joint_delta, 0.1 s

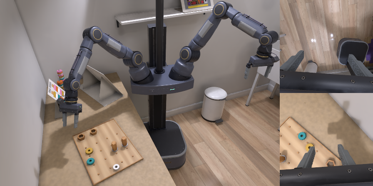R joints 47 32 7 83 -9 25 158, 507 -582 984, 47 -16 -87, -32 -95 0, 56. L joints 31 13 -2 83 -17 73 -29, 388 498 1120, 0 0 -100, 0 -100 0, 110. Torso joints 588. Base. Camera 1331 -228 1730, -82 4 -57, 8 100 -5

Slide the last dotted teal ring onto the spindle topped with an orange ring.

R459560494470488484493500 B500500500
